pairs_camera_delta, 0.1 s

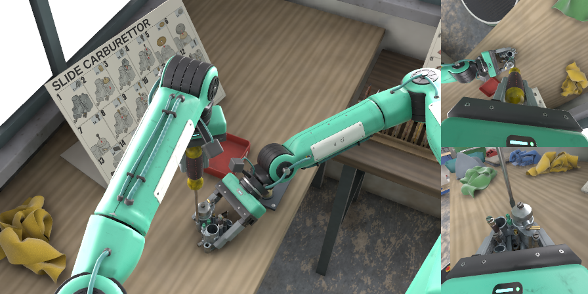R -26 179 1206, -72 70 2, -58 -61 54, 75. L -49 29 1023, -1 63 78, -97 18 -15, 31. Base. Camera 1053, -1 -65 -76

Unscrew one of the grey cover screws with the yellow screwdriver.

R: position x=+0 y=+0 z=+0 rotation rx=+0.3 ry=-0.1 rz=+0.1 grip=-10 | L: position x=+2 y=-1 z=+2 rotation rx=+0.0 ry=-0.1 rz=-0.2 grip=-31 | base forward=+0 left=+0 turn_left=+0.0
